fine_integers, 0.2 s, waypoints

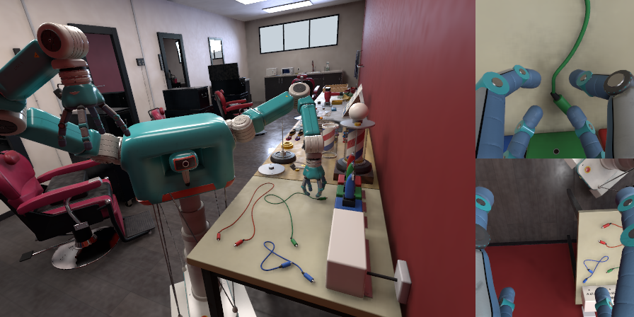R 365 -205 439, 0 0 -100, 0 100 0, 126, tips 0 -73 123, 72 0 123, 0 72 123, -72 0 123. L 255 504 39, 2 2 -100, -100 5 -2, 39, tips 0 27 123, 26 0 123, 0 -26 123, -26 0 123. Base. Camera 1017 -28 574, -90 25 -37, 30 95 -9
36475,-20503,43858,20,-31378,26,12610,0,-7255,12322,7236,0,12328,0,7236,12328,-7237,0,12328,25469,50407,3888,-21417,22573,52,3924,0,2665,12291,2585,0,12295,0,-2599,12323,-2611,0,12272,0,0,0

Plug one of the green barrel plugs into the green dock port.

36475,-20497,43857,21,-31377,24,12610,0,-7253,12323,7235,0,12329,0,7235,12329,-7235,0,12329,25473,50355,5271,-21428,22578,53,4022,0,2706,12290,2656,0,12293,0,-2664,12322,-2685,0,12269,17,3,0
